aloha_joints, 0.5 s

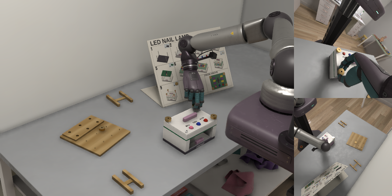R joints 53 89 66 75 125 -92 47, 470 -123 109, 0 0 -100, -85 53 0, 18, tips 15 30 124, 24 63 125, 6 63 124, -10 42 56, -22 42 51. Torso joints 814. Base. Camera -356 961 891, 62 -61 -49, -69 -73 3
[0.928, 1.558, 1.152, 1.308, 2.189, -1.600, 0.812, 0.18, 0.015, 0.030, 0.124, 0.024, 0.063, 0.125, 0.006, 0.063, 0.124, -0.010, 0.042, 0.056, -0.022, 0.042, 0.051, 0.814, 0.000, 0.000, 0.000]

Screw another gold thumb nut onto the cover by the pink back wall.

[0.811, 1.523, 1.122, 1.356, 1.989, -1.734, 0.407, 0.25, 0.015, 0.027, 0.124, 0.024, 0.066, 0.126, 0.006, 0.066, 0.125, -0.010, 0.042, 0.056, -0.022, 0.041, 0.051, 0.814, 0.000, 0.000, 0.000]
